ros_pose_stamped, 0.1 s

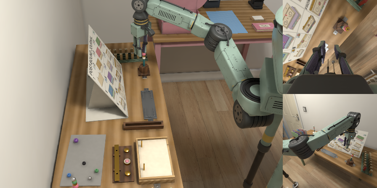R 739 -334 990, 0 -1 -100, -57 -82 0, 27. Base. Camera 397 853 1760, 21 -73 -65, -96 -27 0
pose: {position: {x: 0.7391, y: -0.3335, z: 0.9901}, orientation: {x: 0.954, y: -0.298, z: 0.002, w: 0.003}}
gripper: {position: 0.0274}
base: {forward: 0.0000, left: 0.0000, turn_left: 0.000}

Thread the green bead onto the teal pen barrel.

pose: {position: {x: 0.7302, y: -0.2695, z: 0.9791}, orientation: {x: 0.954, y: -0.299, z: -0.001, w: 0.000}}
base: {forward: -0.0001, left: -0.0001, turn_left: 0.000}
